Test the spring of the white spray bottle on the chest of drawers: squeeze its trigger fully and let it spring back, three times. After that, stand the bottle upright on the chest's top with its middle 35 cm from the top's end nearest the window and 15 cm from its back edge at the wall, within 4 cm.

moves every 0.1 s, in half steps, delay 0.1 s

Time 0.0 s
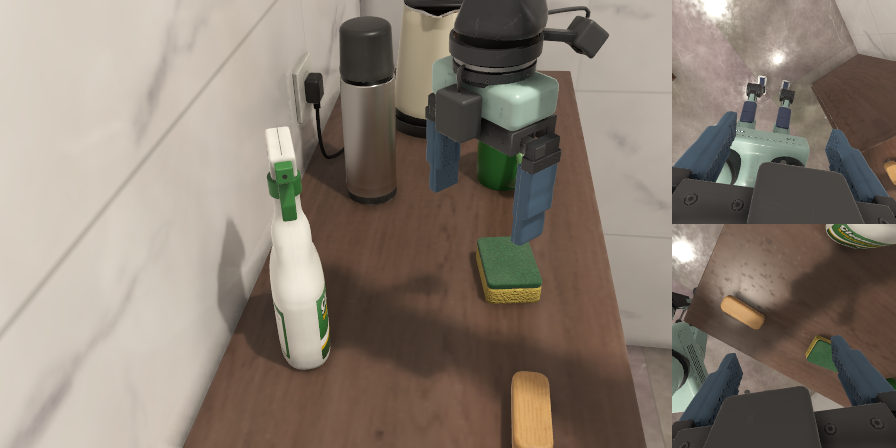C536 R526590378500600500444500583094e589537338 L545583246500600500444500583094e616543232

hold
R495500503497502506500
R487502506495504513500
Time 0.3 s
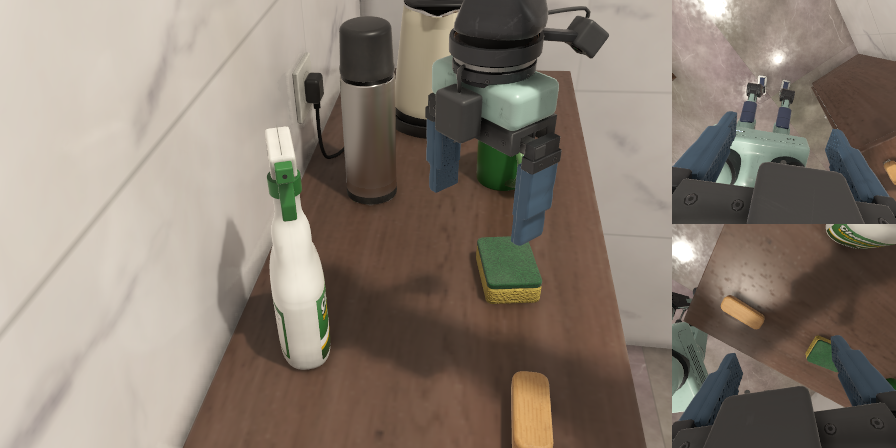C536 R526590378500600500444500583094e589537338 L545583246500600500444500583094e616543232

R474502509491508525500
R465502512487510534500
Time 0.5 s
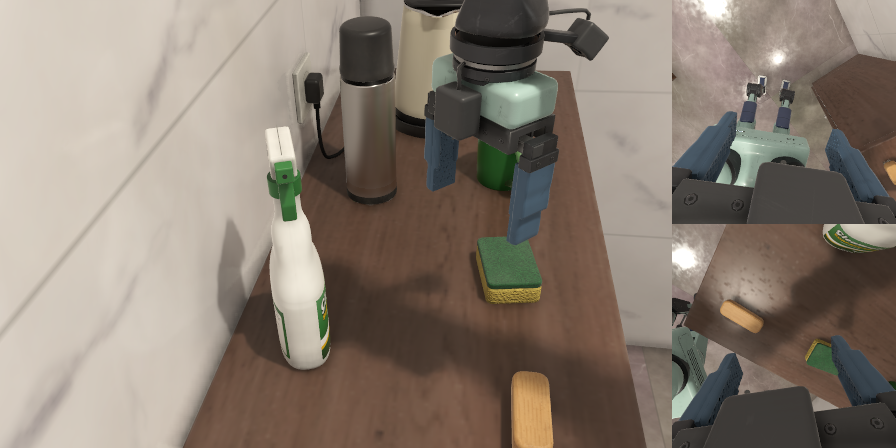C536 R524590378496600498445499584094e589537338 L545583246500600500444500583094e616543232

R459502515484514540500
R456502518482514543500
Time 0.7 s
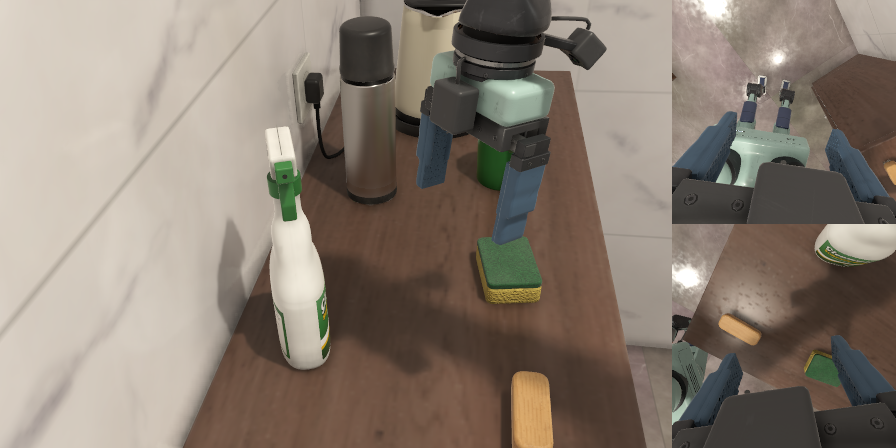C536 R521591379486599495448497585094e590537338 L545583246500600500444500583094e616543232

R455502520481514545500
R455500520483514546500
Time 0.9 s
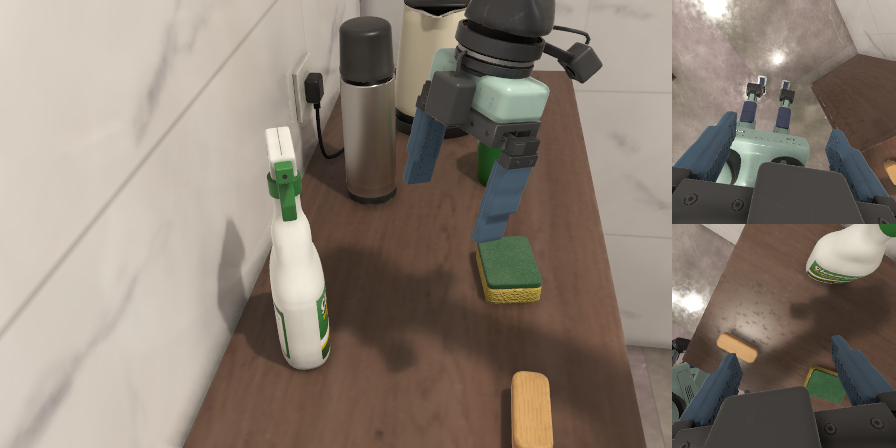C536 R518591381473596490452496588094e591537339 L545583246500600500444500583094e616543232

R455500520483516546500
R458498518484516544500
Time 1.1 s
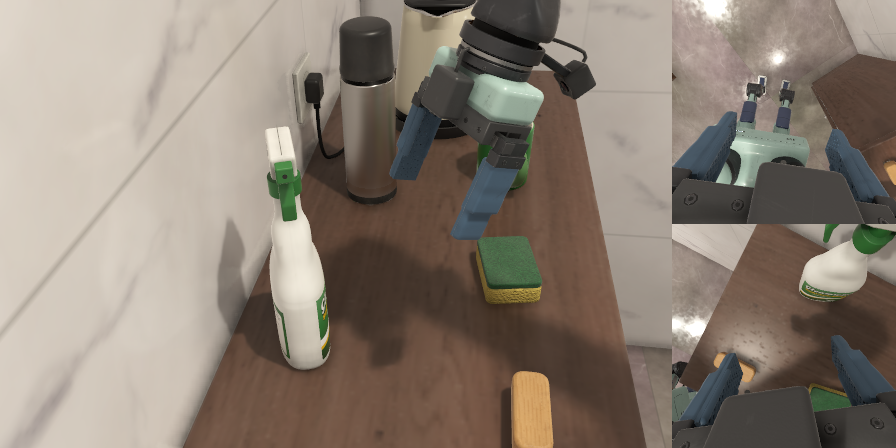C536 R514591382460591487456494590094e592537339 L545583246500600500444500583094e616543232

R457498520484516544500
R457496520484514544500
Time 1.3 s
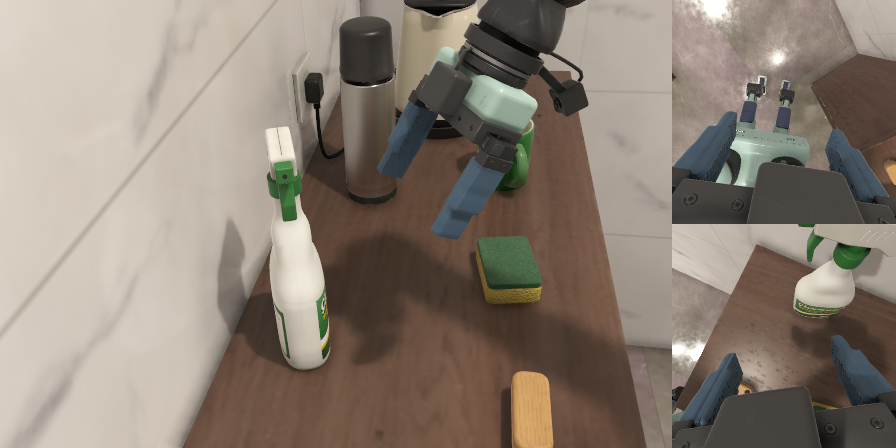C536 R510591384449584484461494592094e593537340 L545583246500600500444500583094e616543232

R457496520481514545500
R459496521481514545500
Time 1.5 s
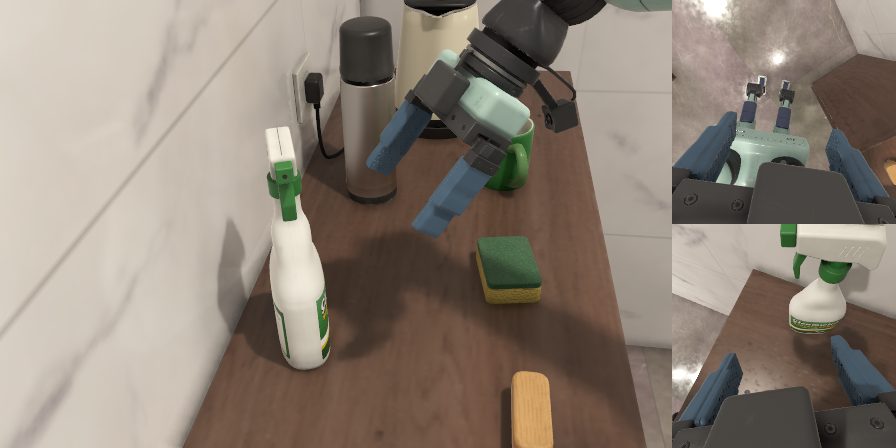C536 R506591385438576482466494594094e594537341 L545583246500600500444500583094e616543232

R459496521482514543500e505506519
R459496523484516544500e500506520
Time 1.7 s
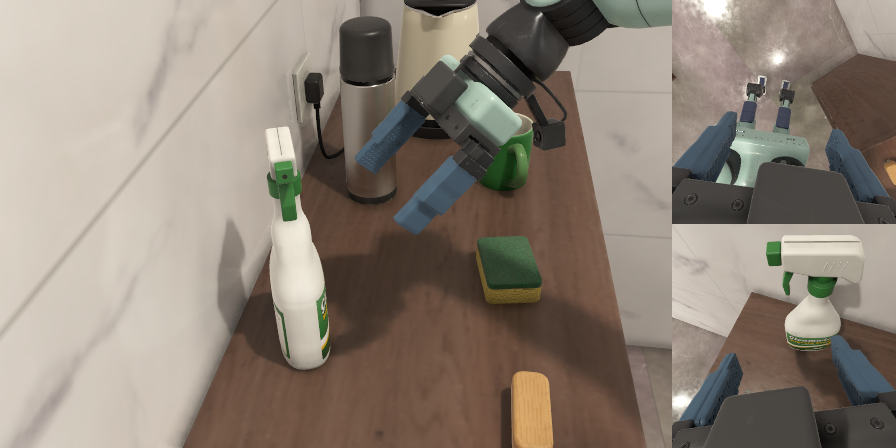C536 R503590387428566481470495595094e595538343 L545583246500600500444500583094e616543232

R461496521484514542500
R466496518485514538500
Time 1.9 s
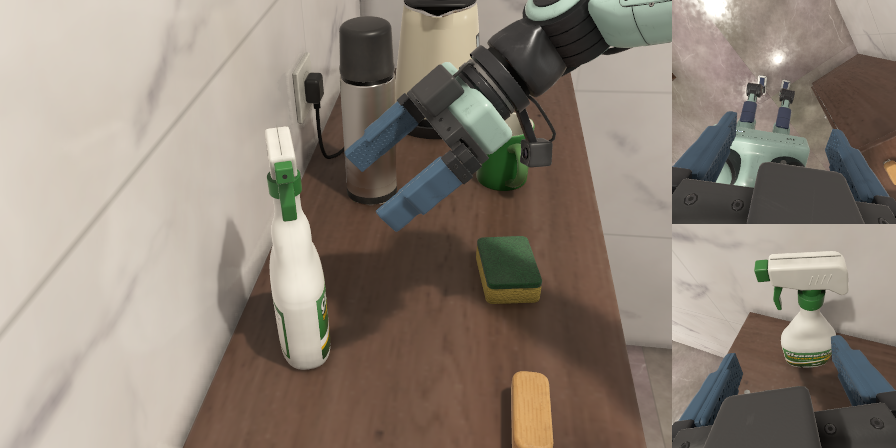C536 R499590389419556481475497597094e595538345 L545583246500600500444500583094e616543232

R475496516488510530500
R481496513492508523500
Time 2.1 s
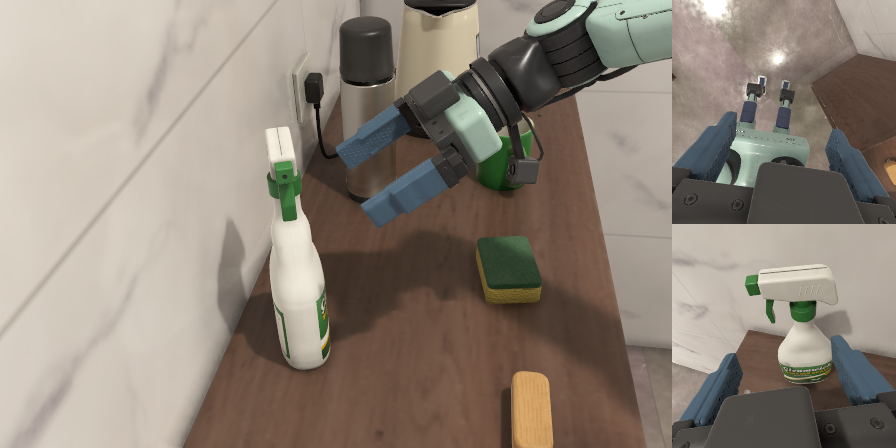C536 R497590390413546482479499598094e595539347 L545583246500600500444500583094e616543232

R488498510495506515500
R493498505
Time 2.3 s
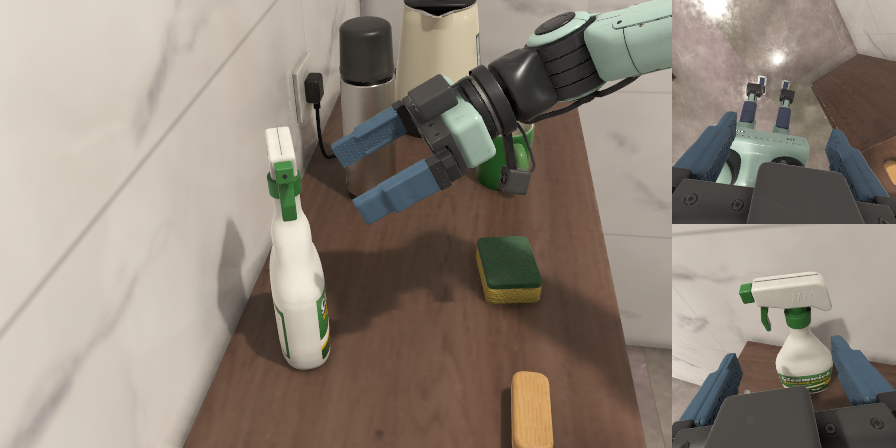C536 R495589391410540483481500598094e595540349 L545583246500600500444500583094e616543232

hold
hold
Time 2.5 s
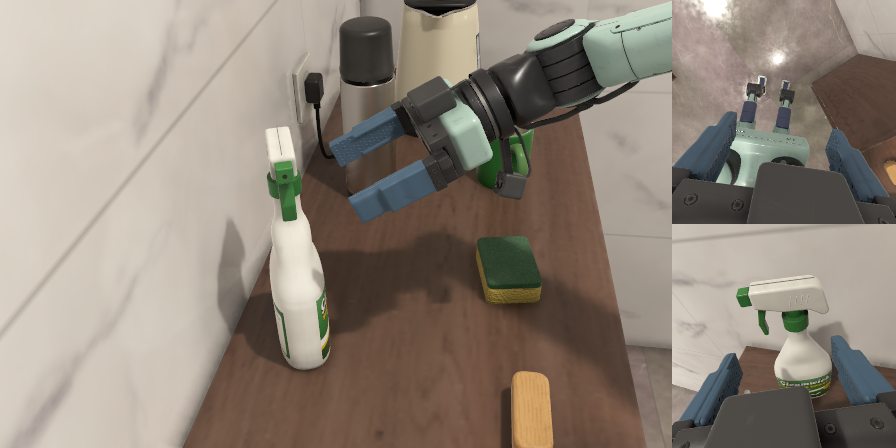C536 R495589392409538483482500598094e594540349 L545583246500600500444500583094e616543232

R496502499500500500494
R478508498500502502500
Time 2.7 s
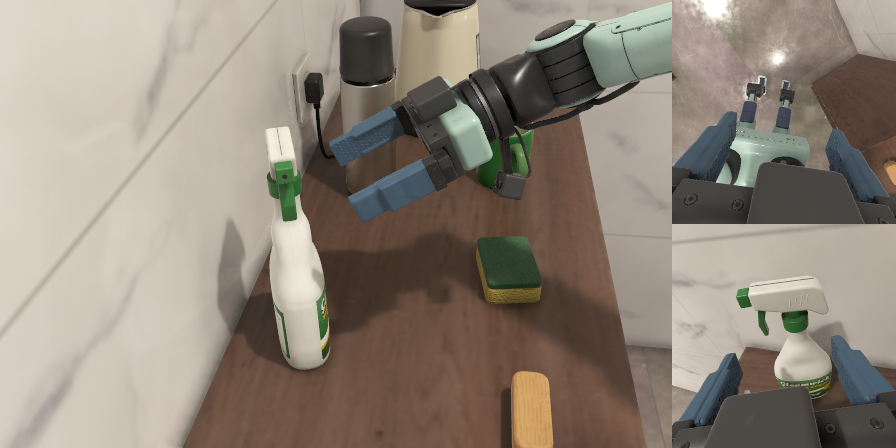C536 R495589392409538483482500598094e595540349 L545583246500600500444500583094e616543232

R458514498500504502500
R438522496500506502500
